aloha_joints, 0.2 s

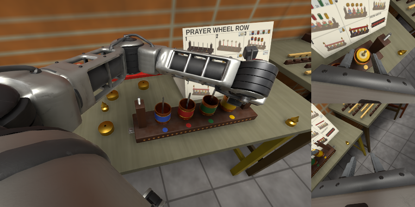R joints 89 93 -62 130 -95 71 32, 413 -339 1017, 70 10 -71, 15 -99 0, 43. L joints 78 23 -83 108 -145 94 86, 523 50 871, 70 7 -71, 10 -100 0, 52. Torso joints 297. Base. Head 38 47. Camera 103 50 1171, 54 43 -73, 62 -78 0
[1.364, 0.395, -1.453, 1.881, -2.530, 1.634, 1.500, 0.47, 1.557, 1.626, -1.090, 2.277, -1.662, 1.242, 0.554, 0.40, 0.297, 0.000, 0.000, 0.000, 0.668, 0.812]

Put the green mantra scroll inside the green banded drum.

[1.380, 0.394, -1.437, 1.885, -2.511, 1.649, 1.491, 0.47, 1.557, 1.627, -1.090, 2.277, -1.662, 1.242, 0.554, 0.40, 0.298, 0.000, 0.000, 0.000, 0.668, 0.811]
